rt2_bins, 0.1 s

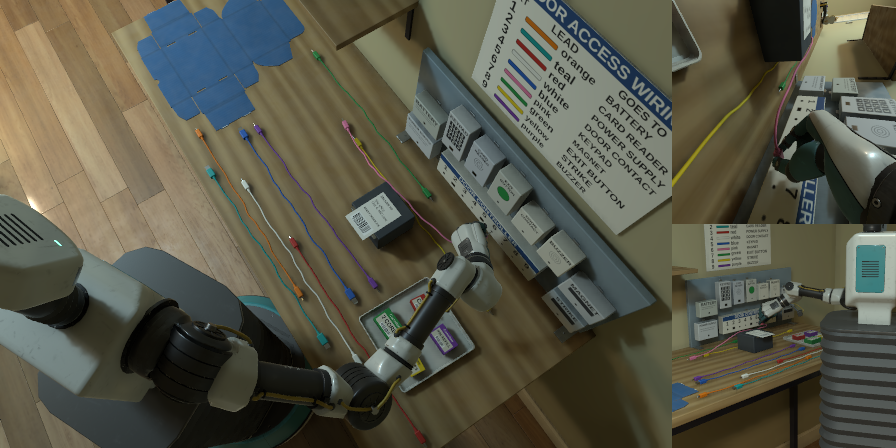R 557 -506 66, 63 -33 -70, 46 89 0, 2, tips 16 35 125, 16 59 126, 6 45 63, -10 43 56, -22 42 51. Base. Camera 68 -445 1216, 29 21 -93, 49 -87 -5

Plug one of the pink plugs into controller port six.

0 130 127 129 128 128 128 255 128 128 128 128 128 128 128 128 128 128 128 128 128 128 128 128 128 128
